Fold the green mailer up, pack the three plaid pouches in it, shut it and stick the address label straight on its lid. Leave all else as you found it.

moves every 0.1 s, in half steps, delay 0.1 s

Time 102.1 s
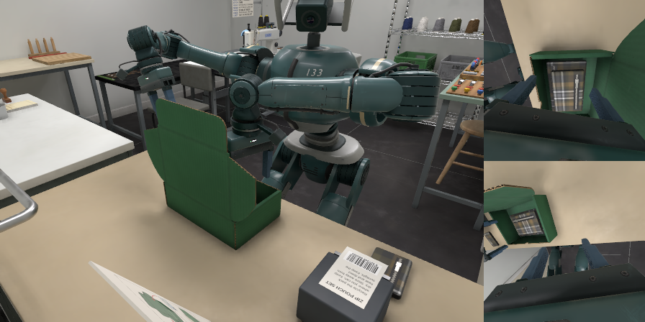C528 R445577463525594478430534563065e433540549 L504599406499600500413499450104e576541385

L606502431500554498500
L606502431500554498500
L602502433500554498500
L604502431498554498500
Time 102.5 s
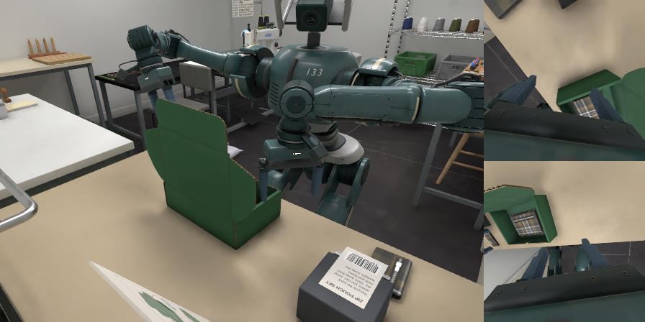C528 R445577463525594477430534563065e433539549 L527599391499600500401500489104e602545383

L606500431498554498500
L604500433500554498500
L602502433500554498500
L602508433500554500500
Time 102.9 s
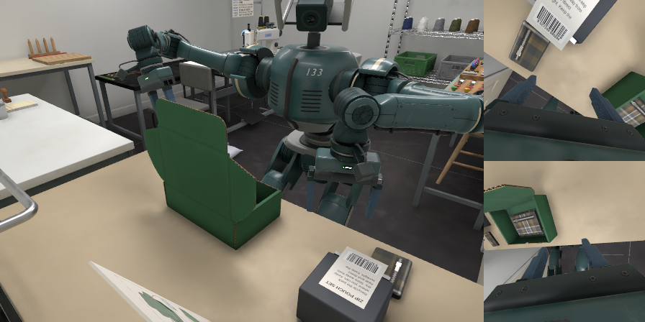C528 R445577463525594477430534563065e433539549 L550599376500600500405500530104e624551388

L595516438498550500500
L566538456498534498500
L537560477500520498500
L513558490
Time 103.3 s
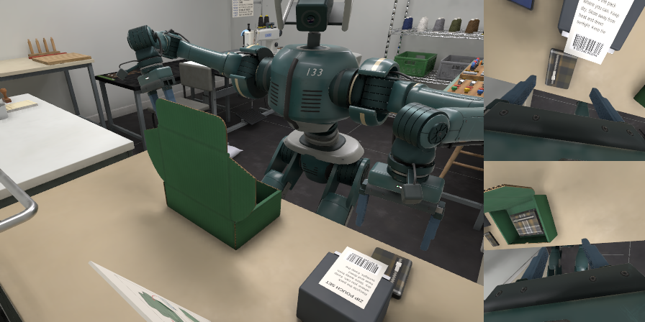C528 R446577463525594477430534563065e433539549 L569603364499600500421500561104e637556395

L502540498498502500500
L500522500
hold
hold
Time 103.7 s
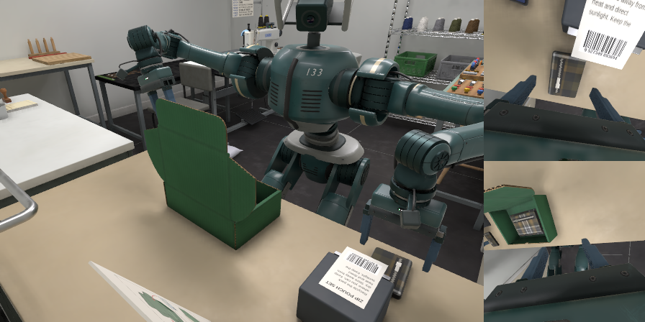C528 R445577463525594477430534563065e433539549 L571612363500600500423500564104e638558396

hold
L500518500500498500496
L500538500500496500500e498500500
L500546500500494500500e496498501
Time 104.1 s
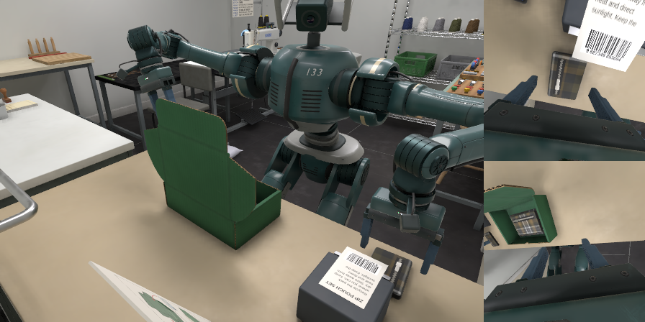C528 R445577463525594477430534563065e433539549 L571615363500600500422500563100e638559396

L500542502
L500532502500496500500
L502526502
L502516500
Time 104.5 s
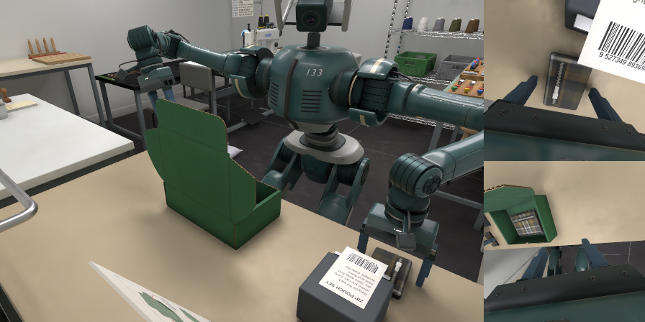C528 R445577463525594478430534563065e433540549 L571624363500600500420500560100e638559395

hold
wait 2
L498500500500500500466
hold
hold
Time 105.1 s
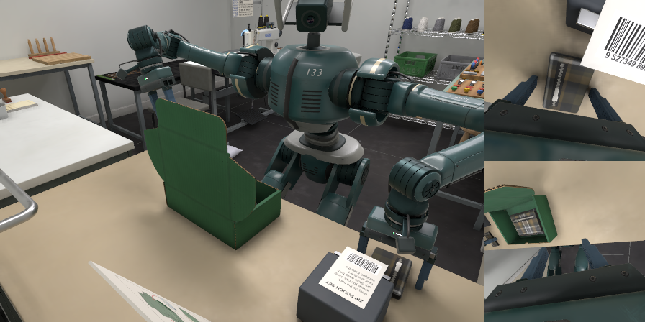C528 R445577463525594478430533563065e433539549 L571625363500600500420500560100e638559395

hold
hold
hold
hold
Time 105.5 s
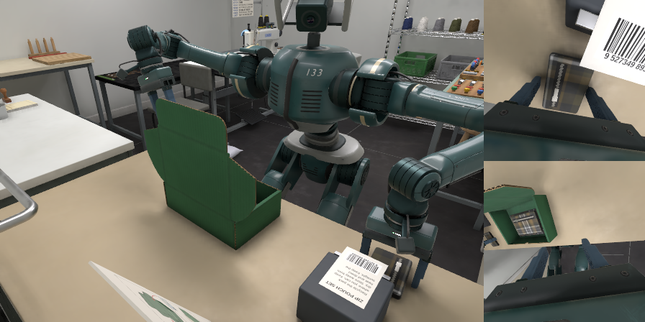C528 R445577463525594478430533563065e433539549 L571625363500600500420500560083e638559395

hold
hold
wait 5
L500488500
L500466500
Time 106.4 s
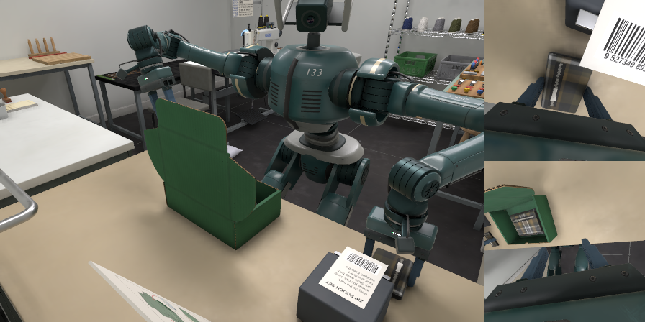C528 R445577463525594478430534563065e433540549 L571625363500600500420500560074e638559395

L500432500
L498396502
L478392515
L440420539
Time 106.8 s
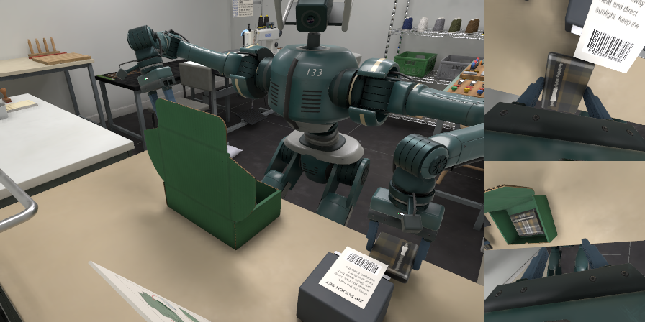C528 R445577463525594478430533563065e433539549 L571610363500600499420500560074e639557396

L410454557500502500500
L394482567500504500500e424472462
L390496572502504500500e416468465
L388500572502504502500
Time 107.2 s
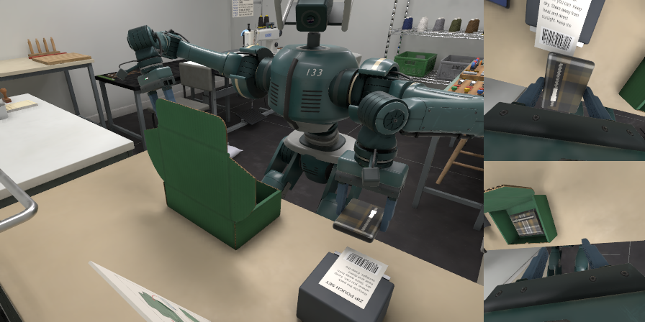C528 R445577463525594478430533563065e433539549 L553599374501600499421501561074e626552389

L388500572502504502500
L390500572502504500500
L387500574500504502500
L387502574500504502500e379478500
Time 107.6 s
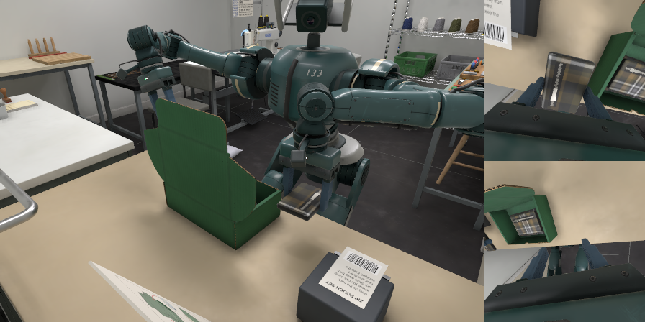C528 R445577463525594478430533563065e433540549 L529598390501600500423501564074e603547383

L388500572
L388500572500504502500
L396502567
L410502559502504502500
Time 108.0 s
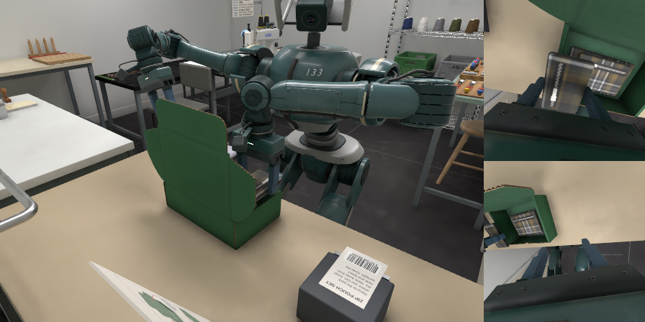C528 R445577463525594478430533563065e433539549 L504599406501600499424501566074e576543385

L429506545
L450516530
L469518518
hold
